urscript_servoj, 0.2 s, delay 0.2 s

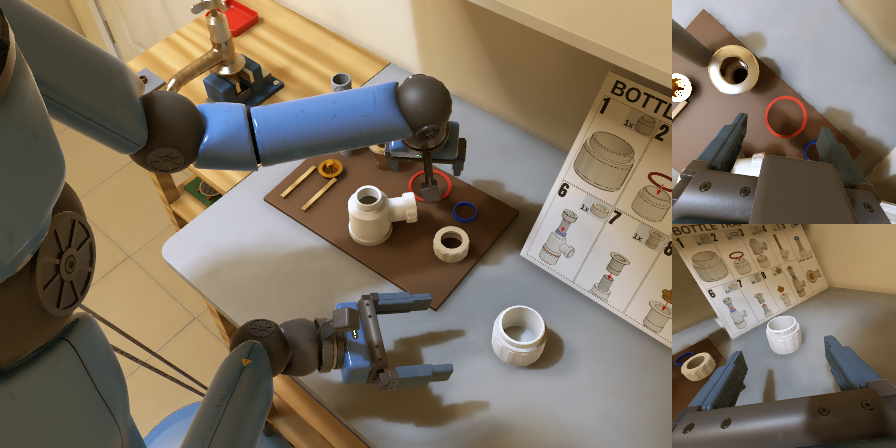R joints -44 -18 88 -83 -67 -73, 423 -167 85, 87 -42 -24, -44 -90 0, 94. L joints -24 27 61 -22 -80 71, 615 70 84, 28 28 -92, 71 -71 0, 87. Torso joints 757. Camera 135 -481 884, 30 54 -79, 81 -58 -9
servoj([-0.7705, -0.3199, 1.5349, -1.4503, -1.1640, -1.2784]) # right
rq_move(0) # right
servoj([-0.4148, 0.4776, 1.0637, -0.3858, -1.3976, 1.2423]) # left
rq_move(19) # left
set_torso([0.757])

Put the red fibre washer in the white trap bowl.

servoj([-0.7700, -0.3187, 1.5293, -1.4514, -1.1633, -1.2745]) # right
servoj([-0.4131, 0.4841, 1.0385, -0.3868, -1.3808, 1.2475]) # left
set_torso([0.758])
